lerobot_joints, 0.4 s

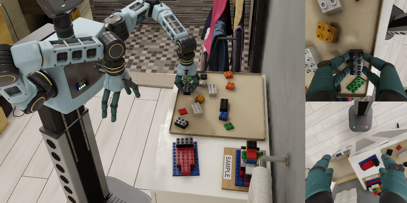R joints 156 29 -124 116 -36 77 153, 338 -84 285, 0 0 -100, 0 100 0, 112, tips 19 -66 131, 19 66 131, -19 66 131, -19 -66 131. L joints 100 100 -116 131 -102 79 -123, 316 375 25, 0 0 -100, -91 -42 0, 24, tips 19 20 130, 19 -20 131, -19 -20 131, -19 20 131. Torso joints 795. Base. Camera 984 -759 1062, -47 61 -64, 83 55 -8
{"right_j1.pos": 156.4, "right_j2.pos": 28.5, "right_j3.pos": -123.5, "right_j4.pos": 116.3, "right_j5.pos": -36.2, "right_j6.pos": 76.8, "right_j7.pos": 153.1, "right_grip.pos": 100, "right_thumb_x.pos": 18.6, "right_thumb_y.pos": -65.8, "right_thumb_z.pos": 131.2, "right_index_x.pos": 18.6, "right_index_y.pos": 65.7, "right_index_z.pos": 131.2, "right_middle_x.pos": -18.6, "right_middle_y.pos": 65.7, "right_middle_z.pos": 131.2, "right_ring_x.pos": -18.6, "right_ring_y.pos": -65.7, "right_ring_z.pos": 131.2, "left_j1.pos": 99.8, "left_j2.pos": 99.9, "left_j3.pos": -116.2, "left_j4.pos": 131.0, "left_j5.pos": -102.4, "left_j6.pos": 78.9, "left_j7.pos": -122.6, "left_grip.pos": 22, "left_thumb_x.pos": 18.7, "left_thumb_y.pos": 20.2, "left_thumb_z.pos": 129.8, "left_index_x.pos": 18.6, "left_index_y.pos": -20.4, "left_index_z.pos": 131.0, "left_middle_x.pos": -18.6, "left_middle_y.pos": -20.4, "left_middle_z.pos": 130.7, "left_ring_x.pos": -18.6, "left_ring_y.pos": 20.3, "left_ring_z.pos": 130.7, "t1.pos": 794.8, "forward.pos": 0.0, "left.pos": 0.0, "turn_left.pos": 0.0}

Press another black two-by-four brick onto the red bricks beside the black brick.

{"right_j1.pos": 156.4, "right_j2.pos": 28.6, "right_j3.pos": -123.5, "right_j4.pos": 116.4, "right_j5.pos": -36.2, "right_j6.pos": 76.8, "right_j7.pos": 153.1, "right_grip.pos": 100, "right_thumb_x.pos": 18.6, "right_thumb_y.pos": -65.8, "right_thumb_z.pos": 131.2, "right_index_x.pos": 18.6, "right_index_y.pos": 65.7, "right_index_z.pos": 131.2, "right_middle_x.pos": -18.6, "right_middle_y.pos": 65.7, "right_middle_z.pos": 131.2, "right_ring_x.pos": -18.6, "right_ring_y.pos": -65.7, "right_ring_z.pos": 131.2, "left_j1.pos": 102.2, "left_j2.pos": 100.4, "left_j3.pos": -111.5, "left_j4.pos": 132.8, "left_j5.pos": -98.1, "left_j6.pos": 84.7, "left_j7.pos": -122.3, "left_grip.pos": 9, "left_thumb_x.pos": 18.5, "left_thumb_y.pos": -9.1, "left_thumb_z.pos": 114.8, "left_index_x.pos": 18.6, "left_index_y.pos": 24.6, "left_index_z.pos": 100.0, "left_middle_x.pos": -18.6, "left_middle_y.pos": 22.5, "left_middle_z.pos": 102.2, "left_ring_x.pos": -18.6, "left_ring_y.pos": -22.3, "left_ring_z.pos": 102.4, "t1.pos": 794.8, "forward.pos": 0.0, "left.pos": 0.0, "turn_left.pos": 0.0}
